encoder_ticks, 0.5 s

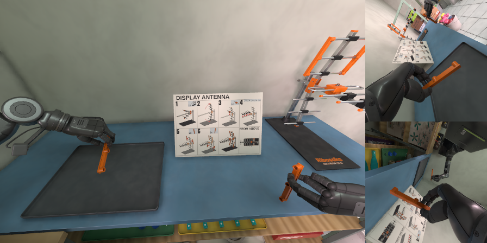R joints -3 49 30 125 116 -70 -123, 397 -268 162, 85 42 -33, -44 90 0, 8, tips 16 35 124, 24 58 126, 7 58 125, -10 43 56, -22 42 51. L joints 57 84 -37 105 121 -66 -65, 445 355 169, 31 -7 -95, -23 96 -15, 8, tips 16 -34 124, 24 -58 124, 6 -57 125, -10 -41 57, -22 -41 52. Torso joints 213. Base. Head 9 29. Camera 143 14 515, 80 13 -58, 15 -99 -2
2017,2606,2386,3474,3370,1251,650,8,16,35,124,24,58,126,7,58,125,-10,43,56,-22,42,51,2701,3008,1623,3241,3426,1292,1307,8,16,-34,124,24,-58,124,6,-57,125,-10,-41,57,-22,-41,52,213,0,0,2048,2147,2374

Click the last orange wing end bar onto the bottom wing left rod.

2017,2606,2386,3474,3370,1251,650,0,18,51,118,22,49,123,6,53,122,-10,42,56,-22,42,51,2822,2903,1587,3409,3244,1407,1582,0,16,-48,119,23,-51,122,6,-49,121,-10,-44,55,-21,-41,51,213,0,0,2048,2145,2372
